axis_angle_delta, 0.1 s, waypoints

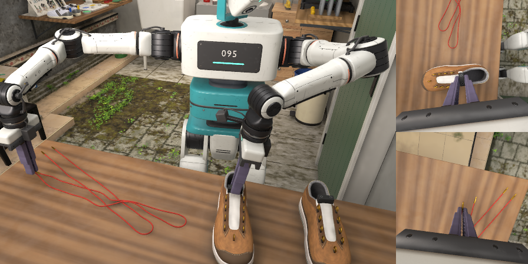R 440 -582 61, 1 -1 -100, -100 10 -1, 5. L 494 54 128, 0 -17 -99, -100 -4 0, 16. Base. Camera 1118 31 695, -83 -11 -54, -14 99 1

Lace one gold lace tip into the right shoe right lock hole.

right position: 1.1 4.2 4.0; rotation: -0.07 -0.05 1.00 14.0; gripper: 0.6
left position: -2.9 -1.8 0.5; rotation: -0.07 -0.98 0.18 0.4; gripper: 0.0
base: 0.0 0.0 -0.1
